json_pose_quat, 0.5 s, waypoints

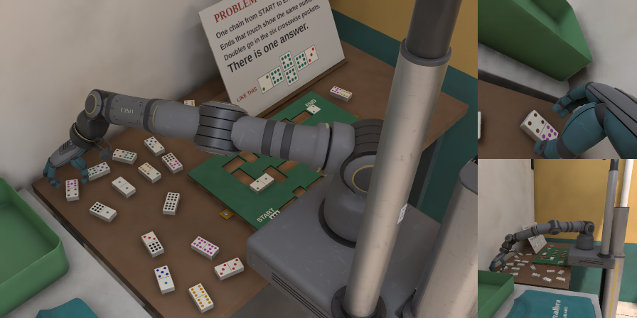R 622 291 37, 0 0 -100, 54 84 0, 46, tips 13 10 104, 17 68 105, 3 69 105. Base. Camera -298 670 1017, 51 -50 -70, -70 -71 0
{"arm": {"position": [0.622, 0.291, 0.037], "rotation": [0.001, -0.281, -0.960, 0.000], "gripper": 0.046, "thumb": [0.013, 0.010, 0.104], "index": [0.017, 0.068, 0.105], "middle": [0.003, 0.069, 0.105]}, "base": [0.000, 0.000, 0.000]}

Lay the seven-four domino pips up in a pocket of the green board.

{"arm": {"position": [0.623, 0.291, 0.022], "rotation": [0.000, -0.281, -0.960, -0.001], "gripper": 0.027, "thumb": [0.013, 0.022, 0.104], "index": [0.017, 0.057, 0.105], "middle": [0.004, 0.058, 0.105]}, "base": [0.001, 0.000, -0.001]}
